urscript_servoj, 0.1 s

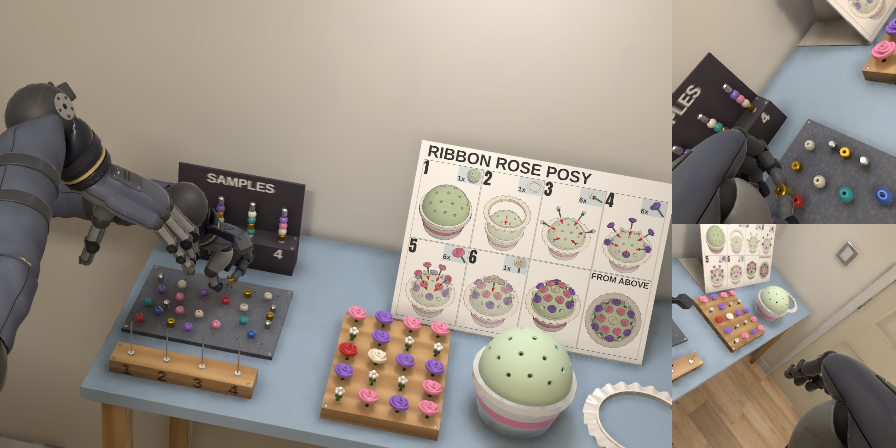R joints 93 42 -71 120 66 -98 72, 502 -127 362, 0 0 -100, 100 0 0, 96, tips 15 -12 123, 21 106 124, 4 106 125, -13 107 122, -28 104 102. L joints 42 12 -35 70 -4 -88 71, 662 213 53, 0 0 -100, -70 -71 0, 2, tips 17 -34 106, 18 -58 107, 6 -44 69, -10 -41 62, -21 -40 55. Torso joints 721. Camera 459 -1225 1162, 21 81 -56, 98 -17 11
servoj([1.6274, 0.7256, -1.2382, 2.0868, 1.1561, -1.7098, 1.2588]) # right
rq_move(0) # right
set_thumb([0.015, -0.012, 0.123]) # right
set_index([0.021, 0.106, 0.124]) # right
set_middle([0.004, 0.106, 0.125]) # right
set_ring([-0.013, 0.107, 0.122]) # right
set_little([-0.028, 0.104, 0.102]) # right
servoj([0.7338, 0.2105, -0.6166, 1.2151, -0.0672, -1.5360, 1.2328]) # left
rq_move(251) # left
set_thumb([0.017, -0.034, 0.106]) # left
set_index([0.018, -0.058, 0.107]) # left
set_middle([0.006, -0.044, 0.069]) # left
set_ring([-0.010, -0.041, 0.062]) # left
set_little([-0.021, -0.040, 0.055]) # left
set_torso([0.721])

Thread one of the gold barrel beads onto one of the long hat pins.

servoj([1.6280, 0.7244, -1.2382, 2.0867, 1.1560, -1.7105, 1.2596]) # right
servoj([0.7606, 0.1408, -0.6495, 1.2352, -0.0691, -1.5724, 1.1884]) # left
rq_move(254) # left
set_thumb([0.017, -0.036, 0.106]) # left
set_index([0.018, -0.056, 0.107]) # left
set_middle([0.006, -0.043, 0.068]) # left
set_ring([-0.010, -0.041, 0.061]) # left
